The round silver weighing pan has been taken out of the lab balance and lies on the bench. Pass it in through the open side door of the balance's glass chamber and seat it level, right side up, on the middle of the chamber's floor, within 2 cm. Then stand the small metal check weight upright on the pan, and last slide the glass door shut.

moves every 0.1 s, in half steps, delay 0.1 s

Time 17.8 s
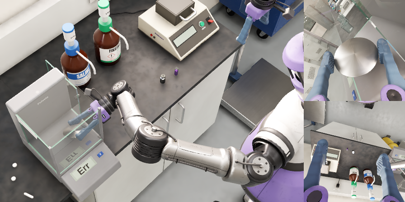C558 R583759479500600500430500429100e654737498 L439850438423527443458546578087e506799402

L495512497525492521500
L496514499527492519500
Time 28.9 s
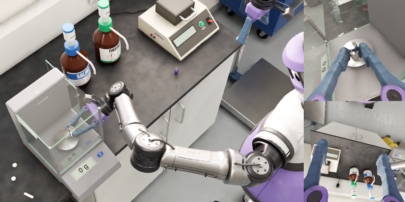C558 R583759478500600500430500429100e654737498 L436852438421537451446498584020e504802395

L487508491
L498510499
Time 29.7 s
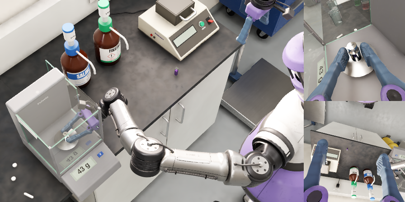C558 R583759479500600500430500429100e654737498 L432854435421537452447497585035e504804393

hold
hold
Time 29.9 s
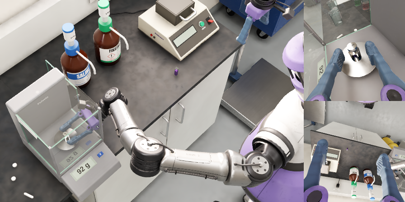C558 R583759479500600500430500429100e654737498 L432854435421537452447497585044e504804393

hold
L516494512498498501500e504488511
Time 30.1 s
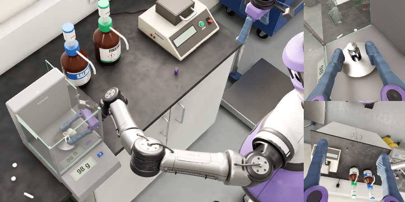C558 R583759479500600500430500429100e654737498 L432854435421537452447497585044e504804393

L534490523498496501500
L545484530499494502500
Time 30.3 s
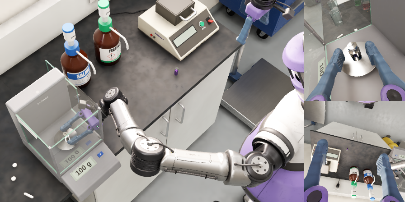C558 R583759478500600500430500429100e654737498 L433854436421536451447498585044e504803394

L550482533499492502500
L555480535498492501500
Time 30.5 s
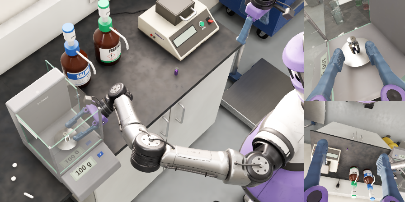C558 R583759479500600500430500429100e654737498 L438852439421536449445498584044e504802397

L556478539498492501500
L551474543
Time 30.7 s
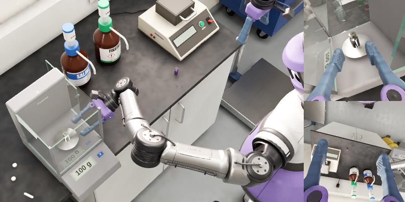C558 R583759478500600500430500429100e654737498 L444850443423535447443498582044e505801400

L544472549499496502500
L530468558500496500500
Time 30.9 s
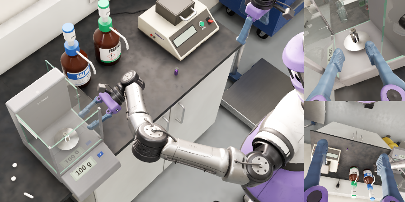C558 R583759479500600500430500429100e654737498 L450847448424534445441498581044e506800404

L512466565502496499500
L492468561502496499500
